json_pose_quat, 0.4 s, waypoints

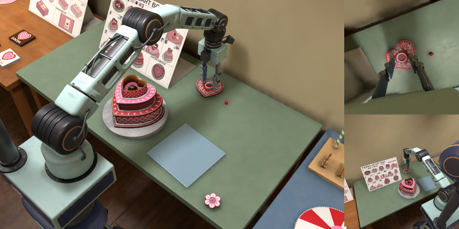R 690 -19 49, 0 0 -100, -5 -100 0, 47. Base. Camera -253 -627 1074, 51 44 -74, 65 -76 -1
{"arm": {"position": [0.690, -0.019, 0.049], "rotation": [0.000, 1.000, -0.027, 0.000], "gripper": 0.047}, "base": [0.000, 0.000, 0.000]}

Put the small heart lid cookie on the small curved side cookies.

{"arm": {"position": [0.690, -0.019, 0.037], "rotation": [0.000, 0.999, -0.033, 0.001]}}
